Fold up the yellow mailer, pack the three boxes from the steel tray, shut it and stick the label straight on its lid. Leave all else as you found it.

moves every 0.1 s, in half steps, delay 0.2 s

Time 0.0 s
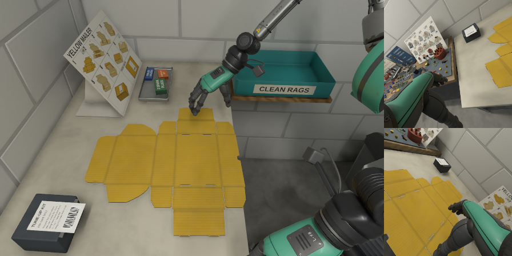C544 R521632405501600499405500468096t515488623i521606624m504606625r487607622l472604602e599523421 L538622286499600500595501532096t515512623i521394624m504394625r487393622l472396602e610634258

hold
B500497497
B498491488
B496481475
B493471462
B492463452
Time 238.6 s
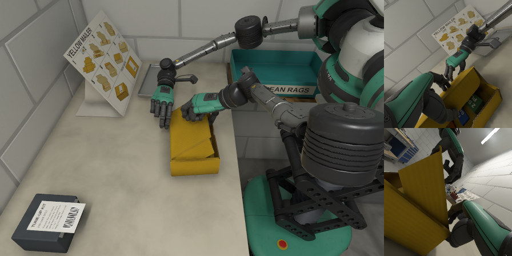C544 R480656411487583446506447416009t516537621i523561624m506562623r490540563l479539557e557601479 L510638399477596516593527474050t516485624i523419625m506420625r490460563l479460557e554566306

Rt499486504 L520522500504502511500t498500500m500501500r500500497l500500498e494502511
Rt500491502r500500501l500500501 L513512502t498500500i500503500m500501500r500499498l500499499e497500505
Rt500499500r500500501 L504506501498502500500i500502500r500499500e497498507
Rt500503499 L502506500t498497500i500504500m501503500l500500501
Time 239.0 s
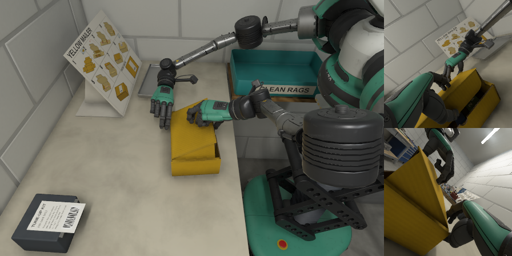C544 R480655411487583446506447416027t515524625i524566626m506566625r490540565l479539559e557600478 L513641399468593520590536475056t516489625i523417625m506417625r490460560l479460554e553567307

Lt498493499i500506500m501505499
L502504500500502498500t499494500i500504500m500504500
L510508498502504498500t500498500i500501500m500501500l500500499
Rt500501500 L518512497501506496500t500501500i500499500m500499500
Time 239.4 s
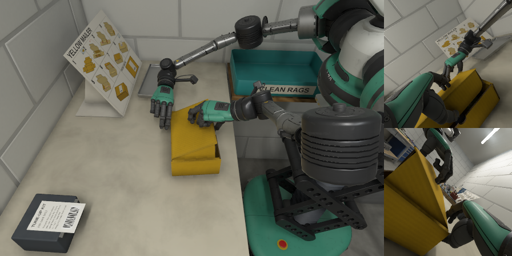C544 R481655411487583446506447416026t515526625i524567626m506566625r490540566l479539560e557601479 L513642399468593519589537474058t516490625i523418625m506417625r490459561l478460555e553566307

L518510499500504488500t500502500i500499500m500499500
L512504500499502482500t499502500i500499500m500499500
L506500501498500478500t499502500i500499500
L508502500497500476500t500503500i500498500m500499500
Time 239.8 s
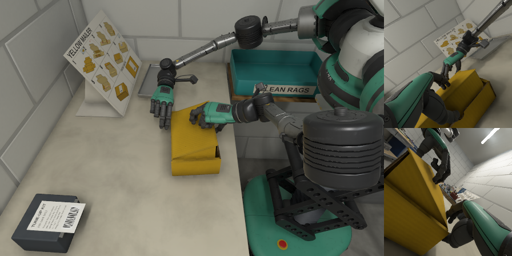C544 R480655411487583446506447416025t515527624i524567626m506566625r490540566l479539560e557601479 L516643399472594521591533473063t517492625i523414625m506413626r490459561l478460554e554566306

L512506500495500474500t500502500i500498500
L515510501493500473500
L515512501495500473500
L515514501495500474500m500506500
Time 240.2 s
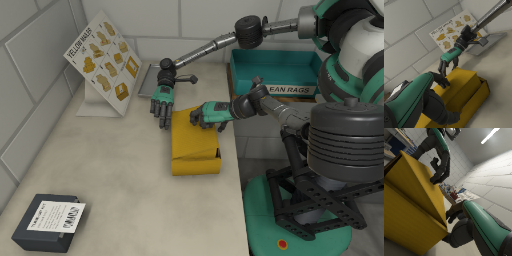C544 R480655411487583446506447416025t515527624i524567626m506566625r490540566l479539560e557601479 L518643399487597519595518473070t516495625i523411625m506408625r490459561l478460554e554562307

L512514500496500478500
L508514498497500482500m500506500
L506512499m500506500
L502510500m500505500
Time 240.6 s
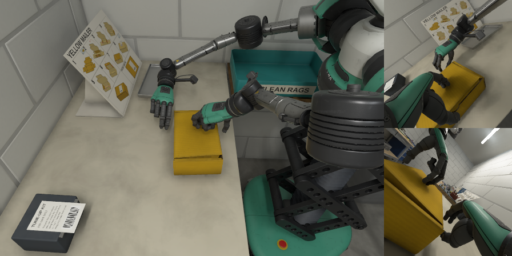C544 R480655411487583446506447416025t515527624i524567626m506566625r490540566l479539560e557601479 L521646399502599516596502472070t516495625i523411625m506409625r490459561l478460554e554559309

hold
hold
hold
R498474502 L501458494t499496500i500506500m500507501r500501505l501501506
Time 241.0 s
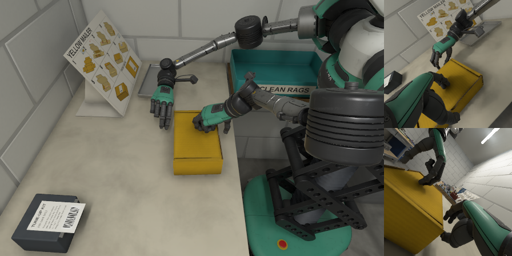C544 R480655411487583446506447416025t515527624i524567626m506566625r490540566l479539560e557601479 L521647399505599515596500472068t516495625i523411625m506412625r490459561l478460554e554559310

R497448507502500500500 L499418482498498502500t499490500i500511500m500511501
R505434507510502500500 L494412448499496515500t499489500i500512500m500512500
R518442507516504501500 L495446409500494522500t500490500i500512500m500512500l500500501
R523452504523504502500 L492476385500492522500t500490500i500507500m500506500
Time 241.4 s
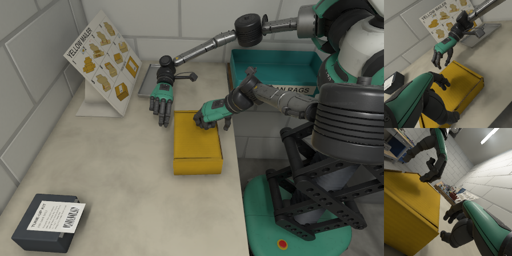C544 R480649412487584447506447415025t515527624i524567626m506566625r490540566l479539560e557596483 L521637397503599515596501473054t515489625i523419625m506420626r490460565l479461559e559553304

R523460504523504502500 L488492378500494518500t500491500i500505500m500505500
R525466503523504502500e510438533 L488502378500500512500t500497500i500504500
R524472506523506502500 L489502380503504507500i500501500m500501500
R523474502523504502500 L491502390508506511500t500495499i500503500m500503499l500500499
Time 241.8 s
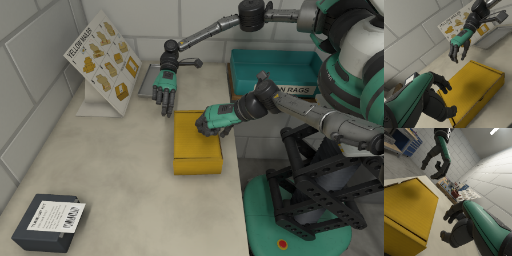C544 R484641413484591461503461408025t515527624i524567626m506566625r490540566l479539560e560584492 L519632374489598515596515477034t515478625i523428625m506430626r490460566l479461560e578559284

R521476502521504502500 L493500402514508518500t500498500i500501500m501500500l501500500
R518478500519502502500 L495504409516506528500l500500501
R518478500519504502500 L494504407512498538500m500499500l500500501e659652489
R521476502520504500500 L495504401507490546500e656632516
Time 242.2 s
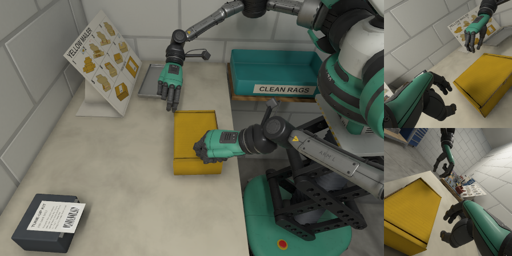C544 R489636414481595477501476403025t515527624i524567626m506566625r490540566l479539560e561574495 L516632351478594524592528474029t515476625i523431625m507431625r490460566l479461560e606580270

R523474504521504502500 L495504391497476547500
R523474504523504502500 L490506388488464545500
R521478502521504502500 L466508401490466541500
R516482501516502501500 L437510417494474534500
